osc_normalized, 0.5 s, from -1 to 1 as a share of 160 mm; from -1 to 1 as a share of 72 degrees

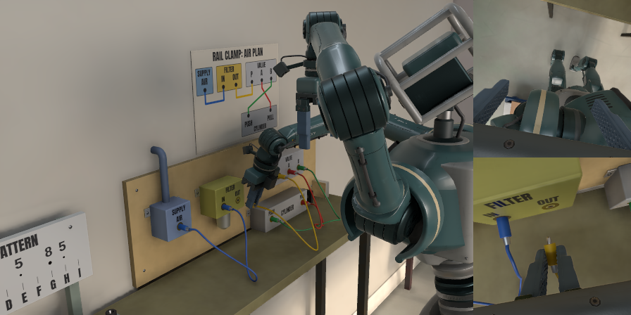R 555 -13 170, 37 0 -93, 0 -100 0, 14. L 200 208 456, 0 0 -100, 0 -100 0, 110. Base. Camera -281 1034 677, 62 -73 -27, -77 -64 -3

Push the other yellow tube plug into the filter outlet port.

[0.155, -0.063, -0.005, -0.004, 0.006, 0.000, 1.00, 0.000, 0.000, 0.000, 0.000, 0.000, 0.000, -1.00, 0.000, 0.000, 0.000]
